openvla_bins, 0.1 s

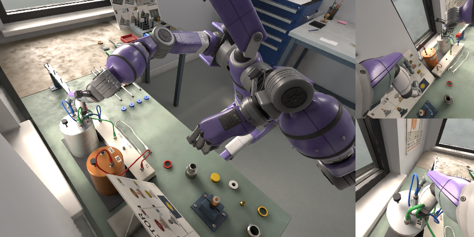R -381 -5 733, -40 82 42, -71 -57 42, 13, tips 18 27 107, 17 68 107, 6 43 73, -10 40 65. L 72 63 506, -15 57 80, 94 -17 30, 13, tips 17 -27 106, 17 -67 107, 7 -44 74, -10 -40 66. Base. Camera 720, 11 -68 -73

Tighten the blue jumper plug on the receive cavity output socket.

128 128 128 128 128 128 42 128 128 128 128 128 128 128 128 128 128 128 128 128 128 128 128 128 128 34 128 128 128 128 128 128 128 128 128 128 128 128 128 128 128
